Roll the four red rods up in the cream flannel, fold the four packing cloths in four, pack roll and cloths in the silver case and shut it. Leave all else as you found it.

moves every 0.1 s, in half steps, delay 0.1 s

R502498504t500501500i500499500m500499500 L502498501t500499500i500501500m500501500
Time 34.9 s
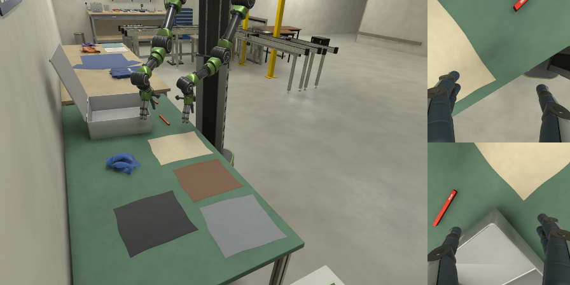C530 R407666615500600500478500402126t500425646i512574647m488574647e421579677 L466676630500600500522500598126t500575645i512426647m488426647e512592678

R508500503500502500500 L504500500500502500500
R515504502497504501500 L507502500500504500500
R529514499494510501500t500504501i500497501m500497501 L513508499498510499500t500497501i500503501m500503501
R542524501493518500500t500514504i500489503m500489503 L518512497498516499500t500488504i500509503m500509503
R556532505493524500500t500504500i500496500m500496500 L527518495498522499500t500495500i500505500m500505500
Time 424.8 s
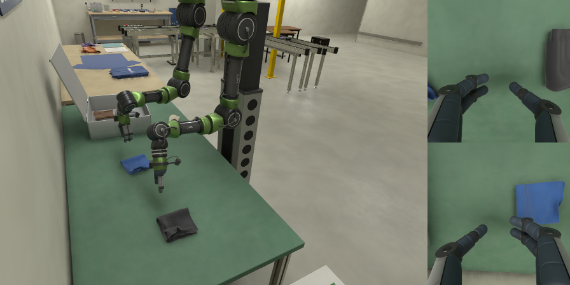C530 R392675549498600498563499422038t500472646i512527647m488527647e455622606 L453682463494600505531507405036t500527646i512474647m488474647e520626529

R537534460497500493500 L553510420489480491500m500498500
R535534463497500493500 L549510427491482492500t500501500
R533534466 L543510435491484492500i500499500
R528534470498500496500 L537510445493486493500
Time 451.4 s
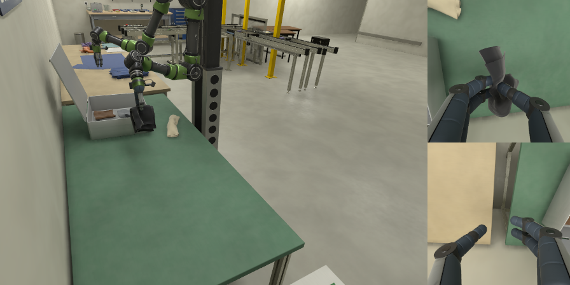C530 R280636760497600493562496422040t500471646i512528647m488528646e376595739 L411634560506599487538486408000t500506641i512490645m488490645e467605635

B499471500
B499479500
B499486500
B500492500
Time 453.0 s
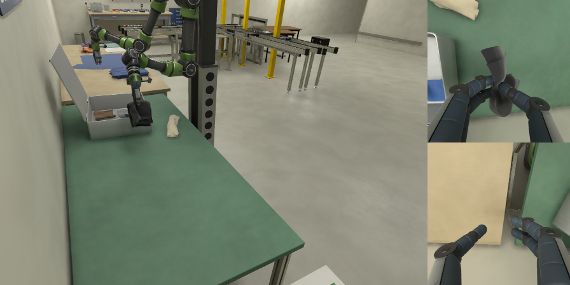C530 R274636771497600493562496422040t500471646i512528647m488528646e371595749 L405634571505599487537486408000t500506641i512490645m488490645e463605645

L472498556498508506500
L461500573497512508500
L454500584497514508500
L446500596497516508500
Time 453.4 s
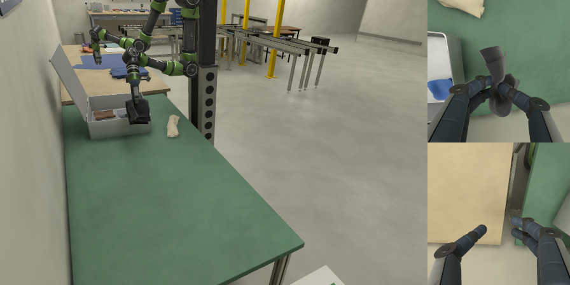C530 R274636771497600493562496422040t500471646i512528647m488528646e371595749 L400634581502599485533486407000t500506641i512490645m488490645e466605647

L444500604499516509500
L441500609498518511500
L440500611500518512500
L440500606501518510500
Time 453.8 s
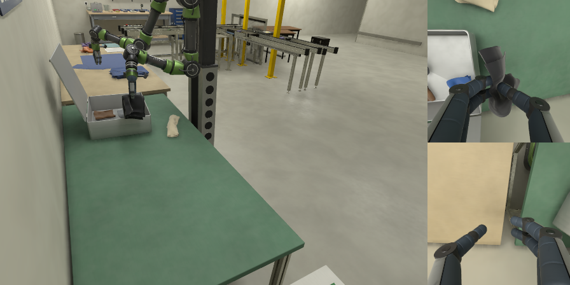C530 R274636771497600493562496422040t500471646i512528647m488528646e371595749 L390634598496599483525485404000t500506641i512490645m488490645e468605647

L443500601501516510500
L450500591502514508500
L457500579500512507500
L468500562501510506500
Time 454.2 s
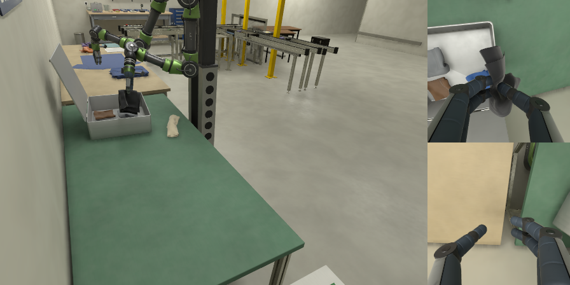C530 R274636771497600493562496422040t500471646i512528647m488528646e371595749 L380634614489598484517486402000t500506641i512490645m488490645e466605646

L477502544
L487508528501502503500
L495516516500498500500
L500532507498492496500
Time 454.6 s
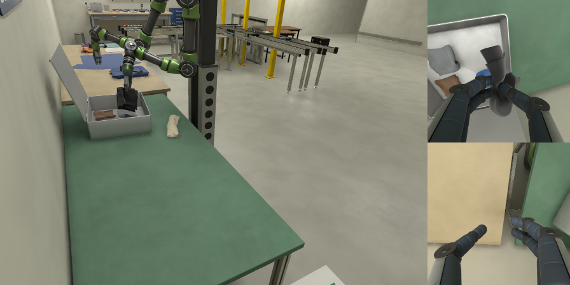C530 R274636771497600493562496422040t500471646i512528647m488528646e371595749 L376635622487598484514486402000t500506641i512490645m488490645e464605646

L500546504496488495500
L501558503495486492500
L501564503495486492500
L501566503495486492500
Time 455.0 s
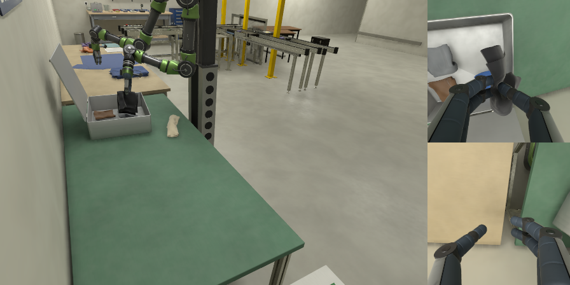C530 R274636771497600493562496422040t500471646i512528647m488528646e371595749 L375643623491598481520483403000t500506641i512490645m488490645e462605646

L502564501494486491500
L503558495494486491500
L507552488493488493500
L511548479493488493500
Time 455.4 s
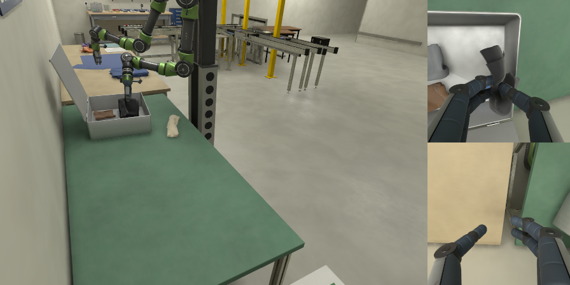C530 R274636771497600493562496422040t500471646i512528647m488528646e371595749 L375653622498597477527478406000t500506641i512490645m488491645e458604646

L514544474493490493500
L511530479
L507516485497496498500
hold
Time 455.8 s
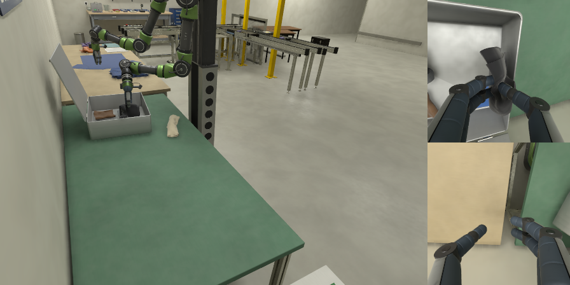C530 R274636771497600493562496422040t500471646i512528647m488528646e371595749 L377660619503596474531474408000t500506641i512490645m488491645e456604646

hold
hold
hold
hold
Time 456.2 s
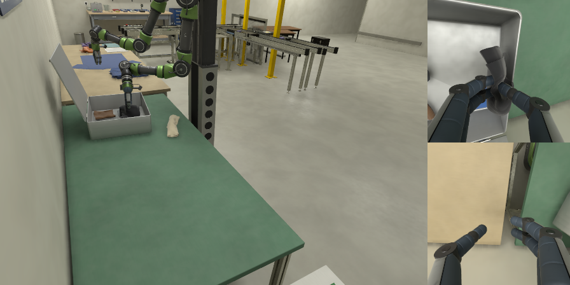C530 R274636771497600493562496422040t500471646i512528647m488528646e371595749 L377661618503596473531473409000t500506641i512490645m488491645e456604646

hold
hold
hold
hold
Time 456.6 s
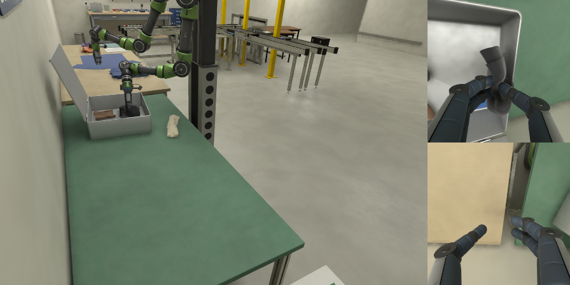C530 R274636771497600493562496422040t500471646i512528647m488528646e371595749 L377661618503596473531473409000t500506641i512490645m488491645e456604646

hold
hold
L509512486497498498500
L512526477496494495500
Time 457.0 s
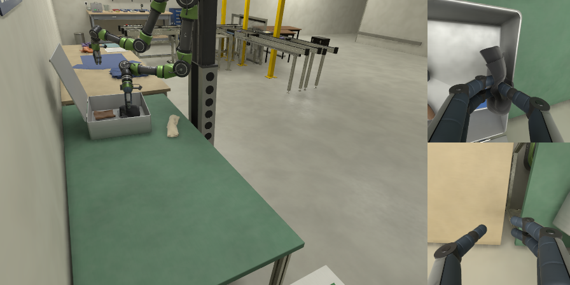C530 R274636771497600493562496422040t500471646i512528647m488528646e371595749 L377661618503596473531473409000t500506641i512490645m488491645e456604646

L513536472494492494500
L509536478494494494500
L507532488496494495500
L503528499
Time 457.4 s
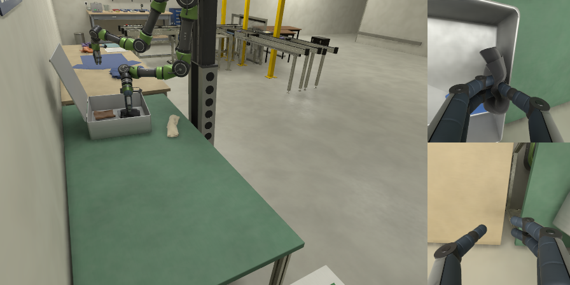C530 R274636771497600493562496422040t500471646i512528647m488528646e371595749 L378666614508595470534469411000t500506641i512490645m488491645e454604646

L498524511497498498500
L495522518498498499500
L492522524498498499500
L491524525
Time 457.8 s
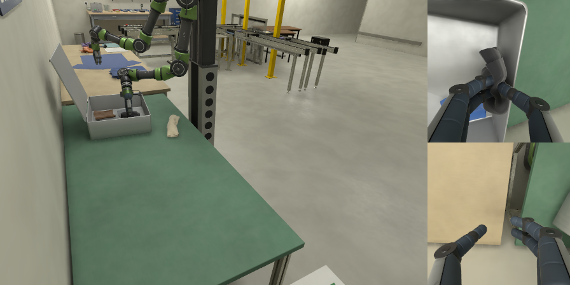C530 R274636771497600493562496422040t500471646i512528647m488528646e371595749 L378670616509595469535468412000t500506641i512490645m488491645e450604647

L491524525501498498500
L491526525
L492528528501498498500
L491528530503498499500
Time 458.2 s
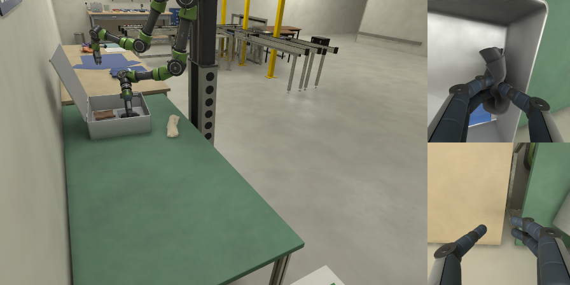C530 R274636771497600493562496422040t500471646i512528647m488528646e371595749 L376675620511594469535467412000t500506641i512490645m488491645e446603647

L490530531
L490530531503498499500
L490530531
L491528530503498499500
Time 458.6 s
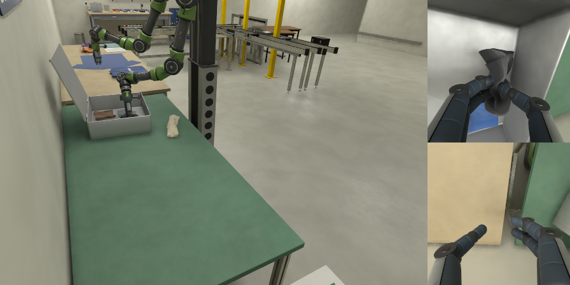C530 R274636771497600493562496422040t500471646i512528647m488528646e371595749 L374680626512595470536468412000t500506641i512490645m488491645e441602649

L490528531
L489528533504500500500
L489530533
L488530535503500502500
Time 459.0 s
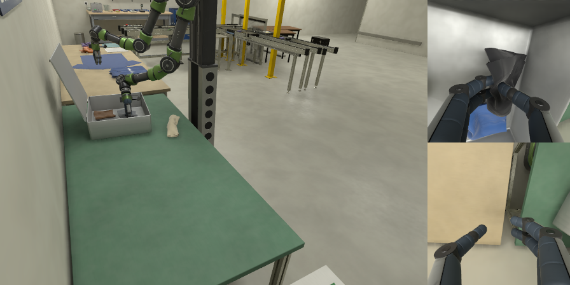C530 R274636771497600493562496422040t500471646i512528647m488528646e371595749 L372685631512595471536469412000t500506641i512490645m488491645e435600651

L488530535503500502500
L488528535503500502500
L490526531
L492522528503500502500
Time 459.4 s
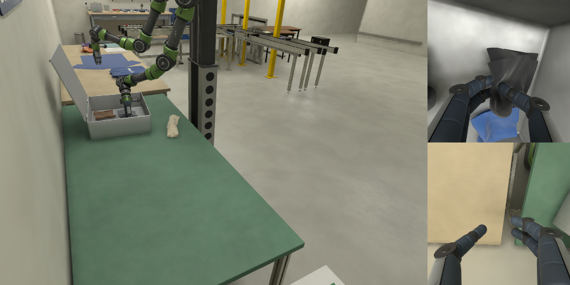C530 R274636771497600493562496422040t500471646i512528647m488528646e371595749 L369690637511596473536471412000t500506641i512490645m488491645e429597653

L494518520
L498512515
hold
hold
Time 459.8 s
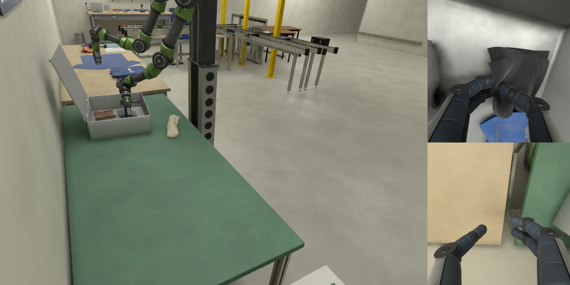C530 R274636771497600493562496422040t500471646i512528647m488528646e371595749 L368693640511596474537472411000t500506641i512490645m488491645e425596655

L502500501
hold
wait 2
L503498499502500501500t500491496i500510495m500509496
L502498501504500500500t500503501i500500499m500499500
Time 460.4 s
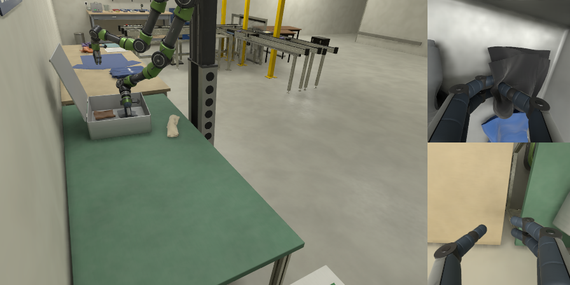C530 R274636771497600493562496422040t500471646i512528647m488528646e371595749 L368694641510596474537472411000t500506641i512490645m488491645e425595655

L501498503506500502500t500516504i500488501m500488502
L500498504508500503500t500521505i500484502m500484502
L501498506510500504500t500519504i500484502m500485502
L500498507511500505500t500510501i500491501
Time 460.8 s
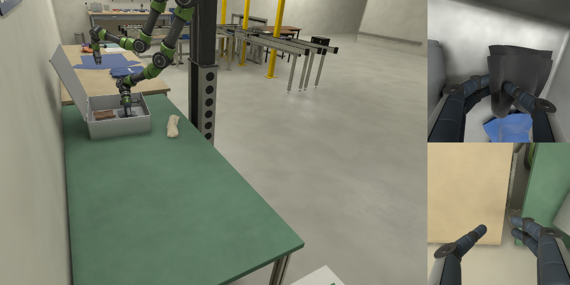C530 R274636771497600493562496422040t500471646i512528647m488528646e371595749 L367694642509597478537476410030t500524646i512477647m488477647e427596654

L500498507511500505500t500503500i500497500m500497500
L499496509511500505500
L497496508511500505500
L498494506511500505500
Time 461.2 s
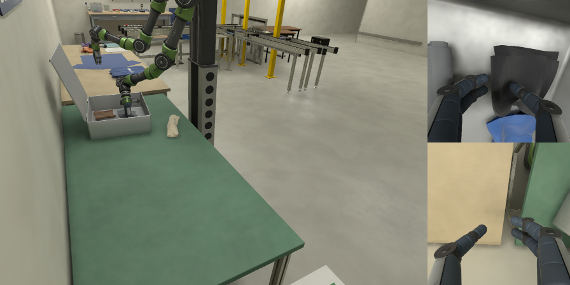C530 R274636771497600493562496422040t500471646i512528647m488528646e371595749 L367693643507599484537483409036t500527646i512474647m488474647e430598653

L500496504
L502494504505500503500
L501488503
L502482501
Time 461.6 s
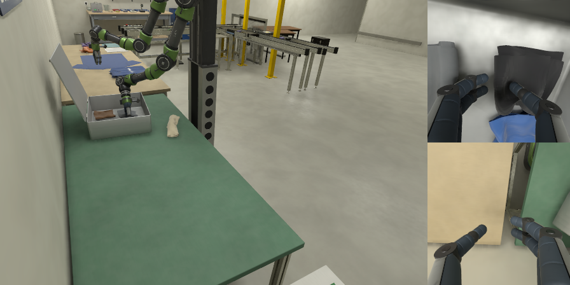C530 R274636771497600493562496422040t500471646i512528647m488528646e371595749 L366692644505599488538487408036t500527646i512474647m488474647e432599652

L503474499498500499500
L503466499494500498500
L503462499492500497500
L502460501492500497500
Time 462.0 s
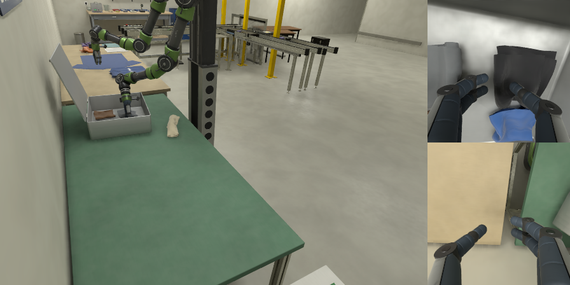C530 R274636771497600493562496422040t500471646i512528647m488528646e371595749 L366687644506599486538485409036t500527646i512474647m488474647e434599652

L502466501490500496500
L503474499490500496500t500498500i500501500m500501500
L503484495489500495500t500499500
L507492488489500495500t500496500i500503500m500503500
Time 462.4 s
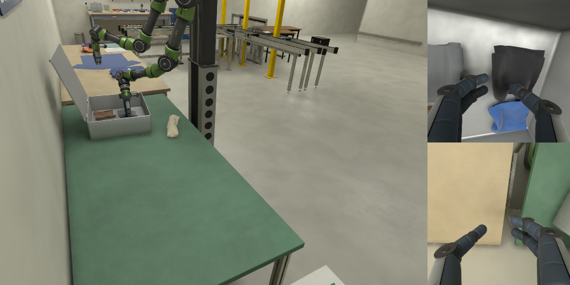C530 R274636771497600493562496422040t500471646i512528647m488528646e371595749 L366683644508598481537479410035t500526646i512474647m488475647e434599653

L514498478487500494500t500494498i500504499m500504499
L518500468484500495500t500497500i500503500m500503500
L522500462483500494500t500497499i500503499m500503499
L524500458483500494500t500492498i500506499m500506499
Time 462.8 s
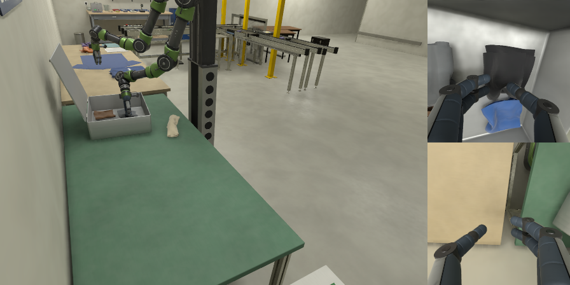C530 R274636771497600493562496422040t500471646i512528647m488528646e371595749 L368683640511595472536470412027t500522645i512478646m488478646e433599653

L524498458483500494500t500496500i500504500m500504500
L523498460485500493500i500503501m500503501
L519498467489500495500t500500502i500503501m500502501
L513498475490500496500t500497499i500503499m500503499
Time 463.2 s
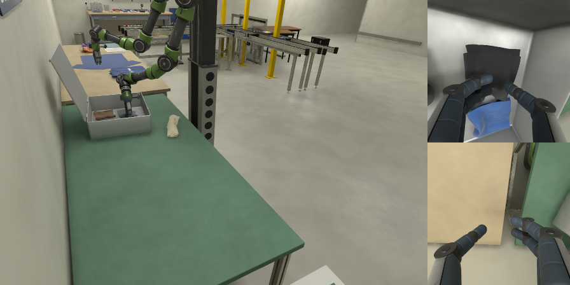C530 R274636771497600493562496422040t500471646i512528647m488528646e371595749 L372683633515592464535461415019t500518645i512482647m488482647e434599652

Lt500499500i500502500m500502500
L504500493t500494498i500505499m500506499
Lt500502501i500499501m500499501
Lt500495499i500504499m500504499
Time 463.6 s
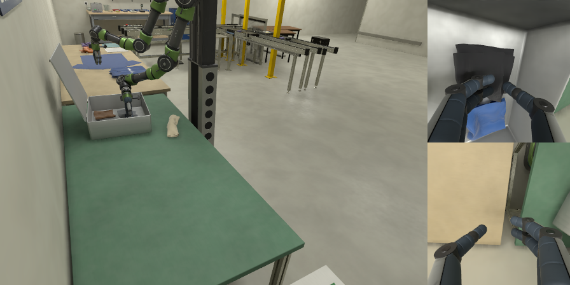C530 R274636771497600493562496422040t500471646i512528647m488528646e371595749 L373683631516591462535459416011t500514644i512486646m488486646e433599652

L503498499t500503502i500498501m500498501
Lt500502501
hold
L504502498i500499500
L502510497m500499500
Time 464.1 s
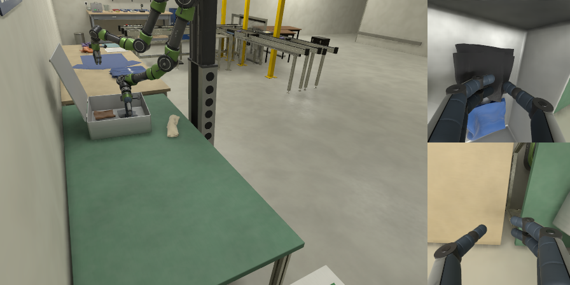C530 R274636771497600493562496422040t500471646i512528647m488528646e371595749 L373682631516591462535459416015t500517646i512484647m488485647e433599652

L503520495
L503532492
L504540490
L503544488
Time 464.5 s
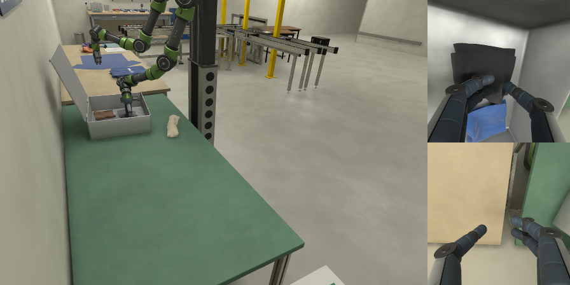C530 R274636771497600493562496422040t500471646i512528647m488528646e371595749 L373686630516591462535459416016t500517646i512484647m488484647e430598653

L503540488
L506532487
L506520487
L505510484
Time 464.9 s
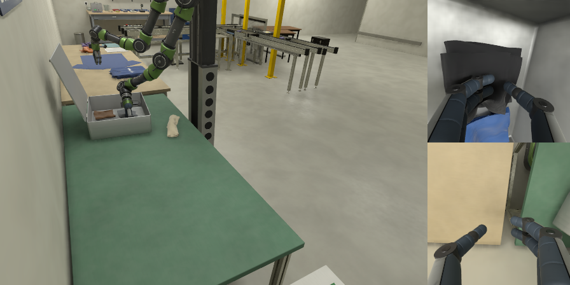C530 R274636771497600493562496422040t500471646i512528647m488528646e371595749 L373693628516591462535459416016t500517646i512484647m488484647e425596653

L507504481
L509500478
L510500476
L509498478
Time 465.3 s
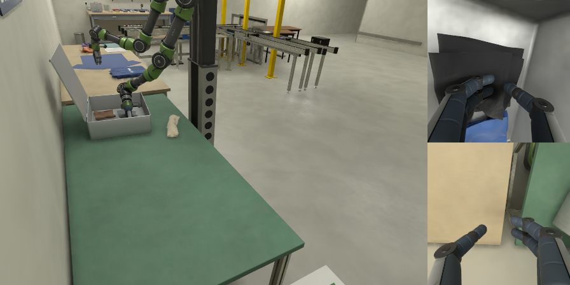C530 R274636771497600493562496422040t500471646i512528647m488528646e371595749 L374694625516591462535459416016t500517646i512484647m488484647e426596651

L510498480
L510498485
L506496490
L506492494502500501500
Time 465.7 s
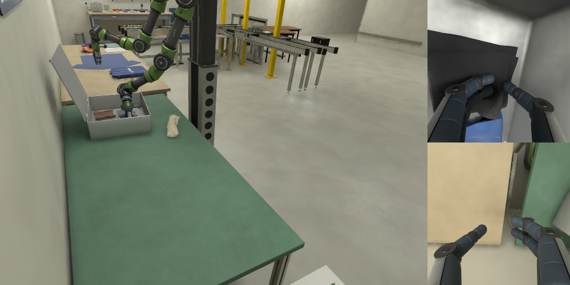C530 R274636771497600493562496422040t500471646i512528647m488528646e371595749 L375694622516591462535459416016t500517646i512484647m488484647e429597650

L504484498
L503474499503500502500
L503466499503500502500
L503460499503500502500
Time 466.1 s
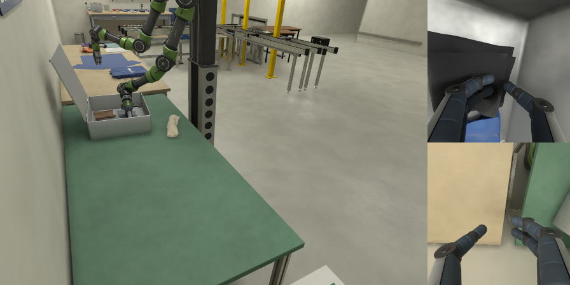C530 R274636771497600493562496422040t500471646i512528647m488528646e371595749 L375691622515592463535460415016t500517646i512484647m488484647e433599649

L504466498503500502500
L503478499
hold
hold
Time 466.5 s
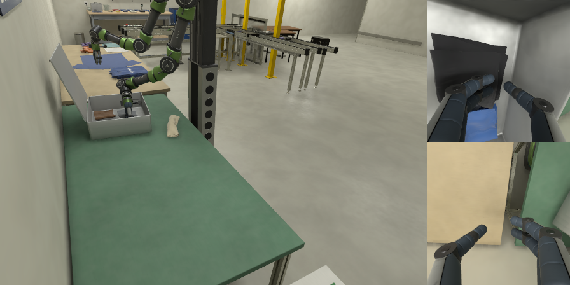C530 R274636771497600493562496422040t500471646i512528647m488528646e371595749 L375686622514593465535462414016t500517646i512484647m488484647e437601649

hold
R507498497500498500500 L503492499502500501500
R511498493499496502500 L504482498503502502500
R519500488499494502500 L505466496505504503500
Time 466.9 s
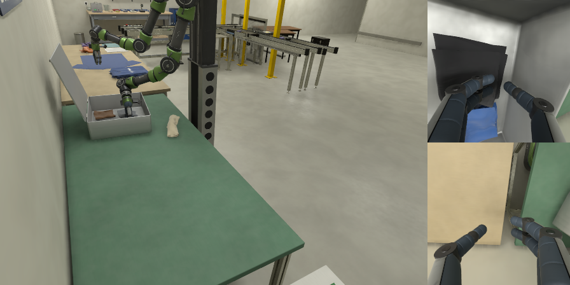C530 R275636771497600493563496422040t500471646i512528647m488528646e372595749 L375685622514593466535463414016t500517646i512484647m488484647e438601649

R525500483500494500500t500499500i500501500m500501500 L505452496506504506500
R533500478502492501500 L508438495509506508500
R540502471502490501500t500498500i500502500m500502500 L509430494511508509500
R549504467500486500500 L510424495512510510500
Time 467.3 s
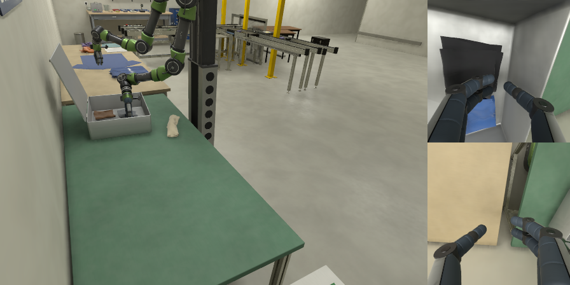C530 R279636768497600493566497425042t500470646i512529647m488529646e377598748 L376676622509595470534469411016t500517646i512484647m488484647e447603647

R555504461501484498500t500497500i500503500m500503500 L511422493512510510500
R562506458501482498500 L511424493512510510500
R566508452501482498500t500497500i500503500m500503500 L511428490511510509500
R572508449502480501500 L511440490512510507500
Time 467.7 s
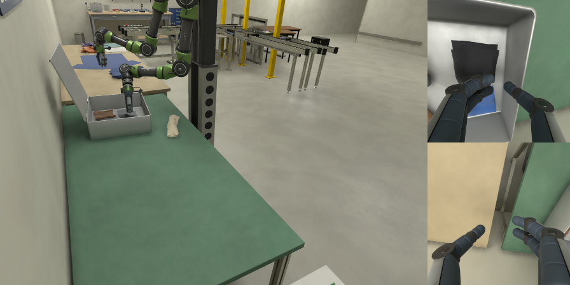C530 R288637761498600493573497432047t500467646i512532647m488532646e386601745 L377664621502597477530477407016t500517646i512484647m488484647e457604646

R576508446502478501500t500497500i500503500m500503500 L511452490510510506500
R581508442502478501500 L514466485511512505500
R584510442501476498500t500497500i500504500m500504500 L518474478510512504500
R587510437501476498500i500503500 L527482465509514501500
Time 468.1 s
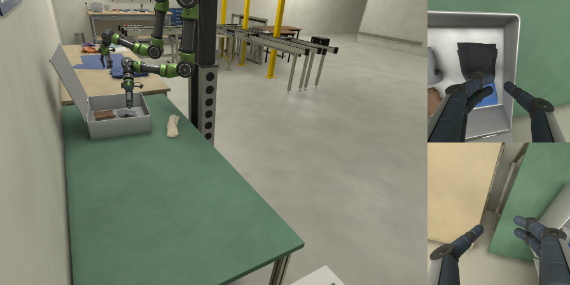C530 R301639752498600495581498441053t500464646i512534647m488534646e400604743 L378657619497598483524484404016t500517646i512484647m488484647e462605646

R590510436501474498500t500496500i500504500m500504500 L534484453509514501500
R593510435501474498500t500497500 L542486441510514499500
R594510434500474500500t500496500i500504500m500503500 L547486433510516499500
R594512434502472501500 L552486424509516496500
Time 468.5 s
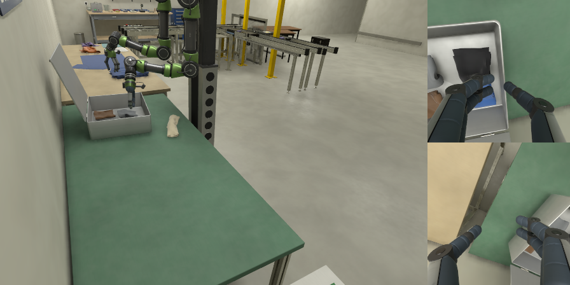C530 R316641741500600495589498454060t500461646i512538647m488538646e416605744 L384655610496599489516490402016t500517646i512484647m488484647e469605647

R596512433502472501500t500496500i500504500m500504500 L554486418509516496500
R596512433503472499500 L555488416509516496500
R595512435501472498500t500497500i500503500m500504500 L554490418507516497500
R593512435501474498500t500498500 L554492423507514497500
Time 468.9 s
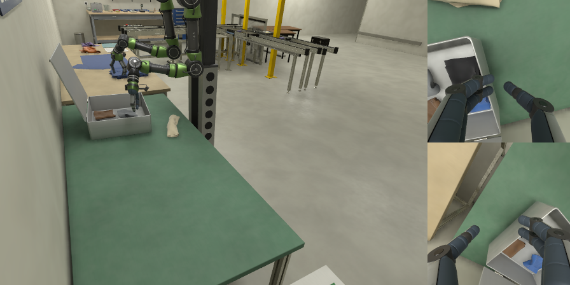C530 R332643730500600497595499469067t500457646i512542647m488542646e431603748 L393653596498600496507496400016t500517646i512484647m488484647e473604649

R592512437500474500500t500497500i500503500m500503500 L549492427505512496500
R589510438500474500500 L544492433504510498500
R588510439500474500500t500497500i500504500m500503500 L538492444504510498500
R584510442500476500500 L529494457
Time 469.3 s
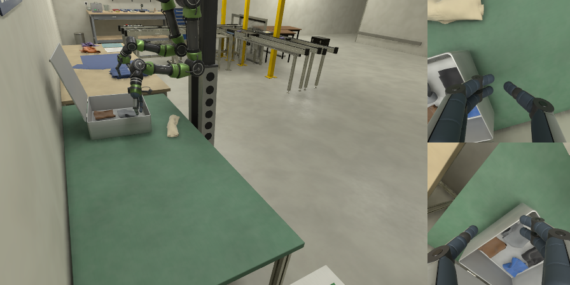C530 R347645719500600498599499484072t500454646i512544647m488544646e440599758 L401652585499600499500499400016t500517646i512484647m488484647e472604651

R581510442500478500500t500497500i500503500m500503500 L521496471501506498500
R576510446500478500500
R573510452500478500500t500497500i500502500m500503500
R568508456500480500500i500502500
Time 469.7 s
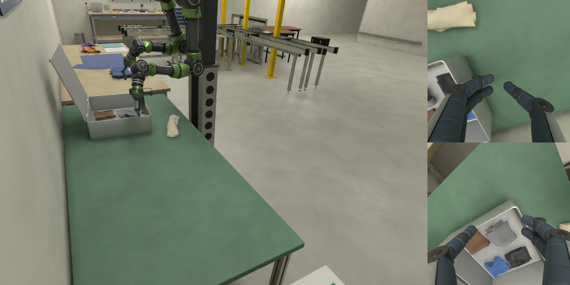C530 R360647710500600499600500497078t500452646i512547647m488547646e440597770 L403651581500600500497500400016t500517646i512484647m488484647e472604652

R562508458500482500500t500498500i500502500m500502500
R555506461500484500500
R547506466501486498500t500499500i500502500m500502500
R541506472501490498500t500499500
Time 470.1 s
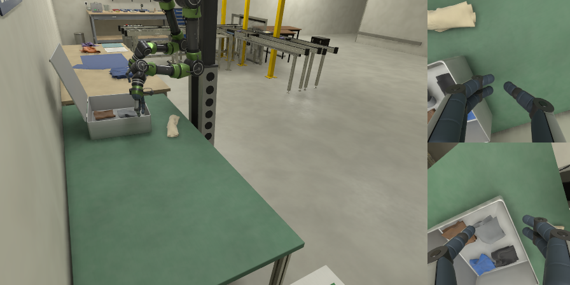C530 R369648704500600500600500507081t500450646i512549647m488549646e434596777 L403651581500600500497500400016t500517646i512484647m488484647e472604652

R534504476500492500500
R525502483500494500500
R516502489500494500500 L503498499
hold
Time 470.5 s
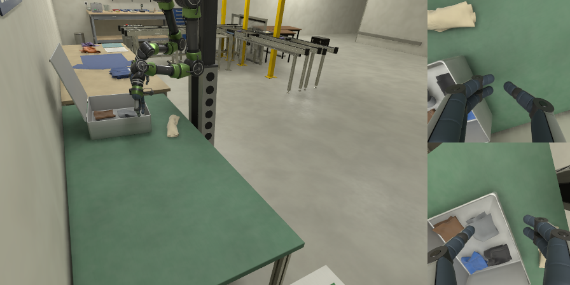C530 R374649700500600500599500511083t500449646i512550647m488550646e430596779 L403651581500600500497500400016t500517646i512484647m488484647e472604652

R506500499
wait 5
R501500503 L499500502
hold
hold
